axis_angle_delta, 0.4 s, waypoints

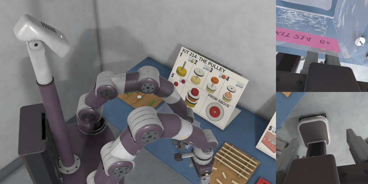R 428 -169 233, 0 0 -100, 0 -100 0, 94. L 461 88 66, -2 1 -100, 57 -82 -2, 18. Base. Camera 60 -737 1319, 16 69 -70, 97 -23 0

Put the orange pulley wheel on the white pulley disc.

right position: 0.0 0.0 0.0
left position: 5.5 -6.7 -0.1; rotation: -0.21 -0.98 0.02 0.4; gripper: 0.0
base: 0.0 0.0 0.0
